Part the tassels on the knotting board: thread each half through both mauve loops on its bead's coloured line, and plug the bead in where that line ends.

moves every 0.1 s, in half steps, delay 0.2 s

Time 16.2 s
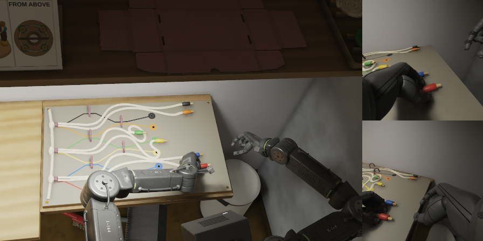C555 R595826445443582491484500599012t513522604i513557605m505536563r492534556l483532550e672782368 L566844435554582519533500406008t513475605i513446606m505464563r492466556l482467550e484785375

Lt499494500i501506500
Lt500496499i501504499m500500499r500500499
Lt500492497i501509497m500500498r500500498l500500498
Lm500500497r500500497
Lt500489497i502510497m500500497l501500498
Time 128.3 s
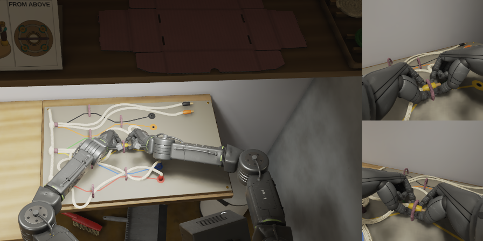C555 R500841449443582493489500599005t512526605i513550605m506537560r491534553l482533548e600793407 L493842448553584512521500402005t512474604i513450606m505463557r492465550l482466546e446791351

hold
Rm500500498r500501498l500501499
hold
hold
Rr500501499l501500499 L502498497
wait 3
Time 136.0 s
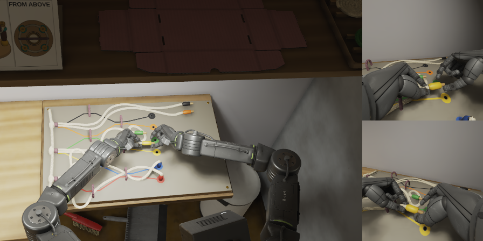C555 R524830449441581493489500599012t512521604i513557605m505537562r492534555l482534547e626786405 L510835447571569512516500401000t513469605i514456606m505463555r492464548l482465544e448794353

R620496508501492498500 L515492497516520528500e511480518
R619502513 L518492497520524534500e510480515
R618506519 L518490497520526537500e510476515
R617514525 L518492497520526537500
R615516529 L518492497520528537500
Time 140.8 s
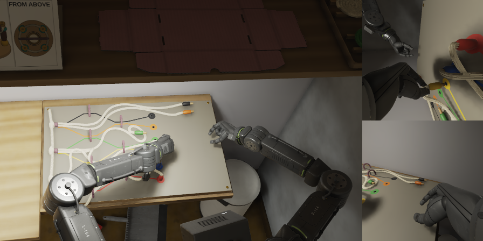C555 R576834460443582491484500599012t512521604i513557605m505537562r492534555l482533550e657782388 L528832446478571567405498470000t513469605i514456606m505463555r492464548l482465544e461774366

L499516497
L499518497
L499522497i502511496
L497520498t501487496i502513495
Lm500500499l500500499
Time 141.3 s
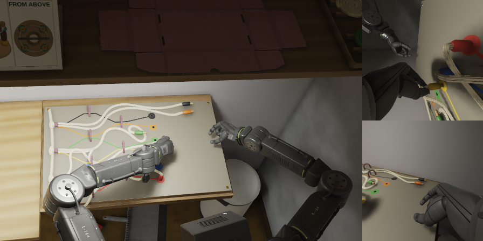C555 R576834459443582491484499599012t512521604i513557605m505537562r492534555l482533550e657782388 L528835446478571567405499470000t512468605i514456606m505463555r492464548l482465544e462777366

Lt503487496i503514495
Lt504487496i503515494
Lt504487495i502517493
Lt503486495i500518492
L497502498t504489496i502515494m500500501l500500501e507490504
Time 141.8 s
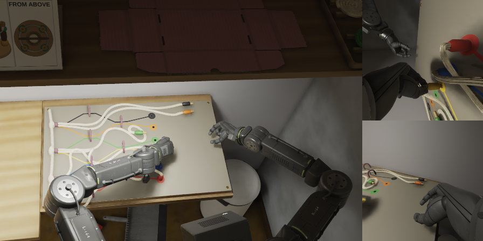C555 R576834460443582491484500599012t512521604i513557605m505537562r492534555l482533550e656782388 L529836446478571567405499470000t510464604i515456606m505463554r492464548l481465543e462778366

L499492497t503499499i500504498m500500504r500502502l501501503e505486503
L502484492t503511501i499491500m500501507r500501503e503482502
L506478481498498499500t503514501i499487500m500501507r500501506l500501504
L509472475494492494500t502513501i499486500m500500505r500501505l500500503
L508472477488480489500i499493500m500500502r500501504
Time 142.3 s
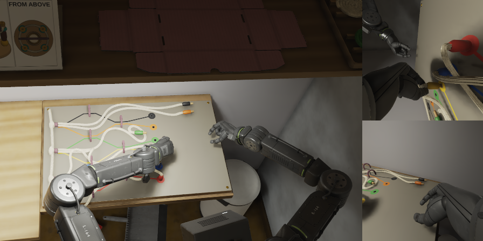C555 R576834460443582491484500599012t512521604i513557605m505537562r492534555l482533550e656781388 L529834445478572566405499470006t512474605i513447606m505464561r492466553l482467547e462776366

L508472486481470485500t500503500r500500502l500500501
L506476494476464482500l500500501
L505476499474462481500
L506478501475462479500l501501501
L505478503475462479500
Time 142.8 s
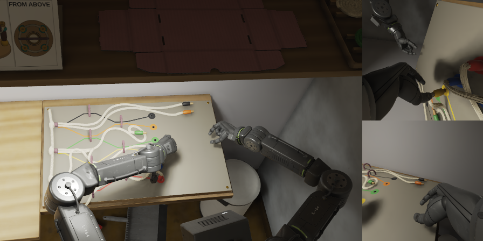C555 R576834460443582491484500599012t512521604i513557605m505537562r492534555l482533550e657781388 L530830442475581552412503452013t513479605i513443605m505464562r492466556l482466549e463773366

L503480502475460479500
L502482504475460479500e520488509
L503484502478460478500
L502486504479462476500
L502490501480462475500
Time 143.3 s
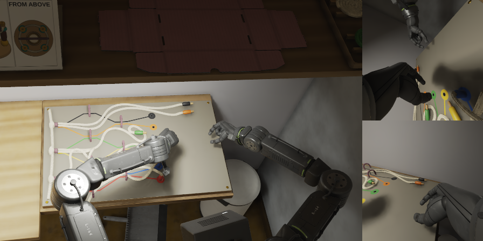C555 R576834460443582491484500599012t512521604i513557605m505537562r492534555l482533550e657781388 L531826443477593528431505427013t513479605i513443605m505464562r492466556l482467550e467771368

L501494503482462476500
L502498501483460474500
L499502502485460473500
L500504500486460471500
L499508502487462470500
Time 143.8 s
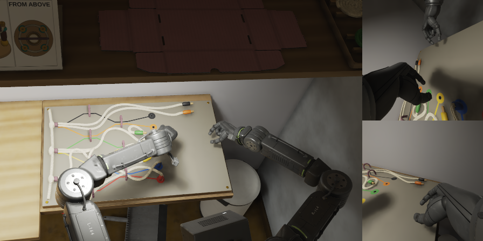C555 R576834460443582491484500599012t512521604i513557605m505537562r492534555l482533550e657781388 L532826443490599511455505411013t513479605i513443605m505464562r492466556l482467550e468773370

L498510499489462471500
L498512499490462469500
L498516499492462470500e493520496
L498516499493460468500
L498520499495460469500
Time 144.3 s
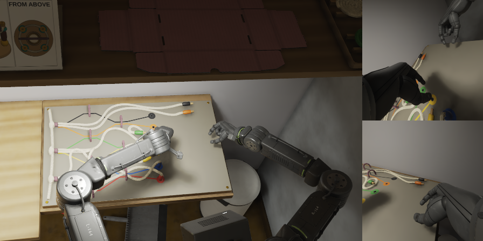C555 R576834460443582491484500599012t512521604i513557605m505537562r492534555l482533550e657781388 L533828443507600504479505402013t513479605i513443605m505464562r492466556l482467550e467778369

L499522497495460469500
L498524499495462469500
L499530497494466471500
L499534497495472476500
L499538497497480485500
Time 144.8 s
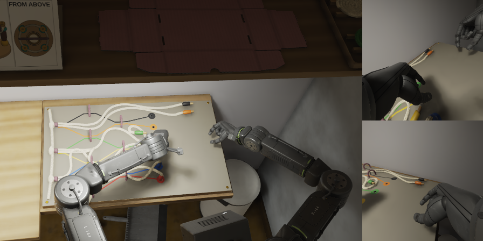C555 R576834460443582491484500599012t512521604i513557605m505537562r492534555l482533550e657782388 L534833444527596504507502400013t513479605i513443605m505464562r492466556l482467550e466784368

L499538497
L499532497
L499528497501498498500
L497524498
L498522496
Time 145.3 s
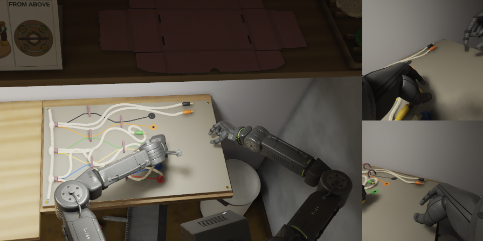C555 R576834460443582491484500599012t512521604i513557605m505537562r492534555l482533550e657782388 L534840444534594506516500401013t513479605i513443605m505464562r492466556l482467550e466790367

L499520497
L499518497
L499516497
hold
hold
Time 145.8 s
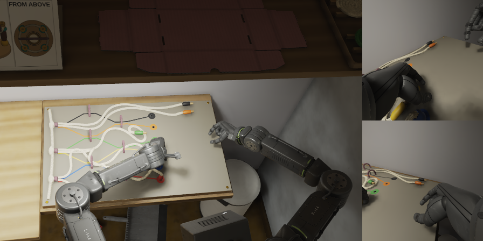C555 R576834460443582491484500599012t512521604i513557605m505537562r492534555l482533550e657781388 L534844444534594506516500401013t513479605i513443605m505464562r492466556l482467550e466792367

Lt499500500
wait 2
R478494490 L492490498e496488500
R455490479 L482474495501500498500
R426486465499498497500 L455456490502500492500i500499500
R406480455 L429444483502500485500
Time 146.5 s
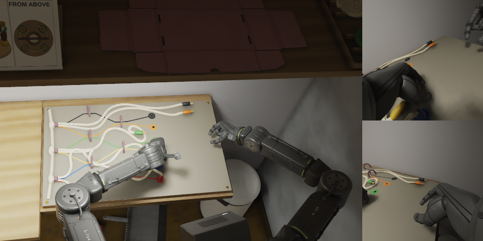C555 R574833459443582491484500599012t512521604i513557605m505537562r492534555l482533550e656781388 L533843444534594506516500401012t513478604i513443605m505464562r492466556l482467550e466791367

R395478449e460494534 L407444477503500479500
R392478447 L399450475503500474500
R394478448 L395456474503500474500e420488431
R396478452 L399458475503500474500e426490428
R407482456 L411462479504500477500e440490436
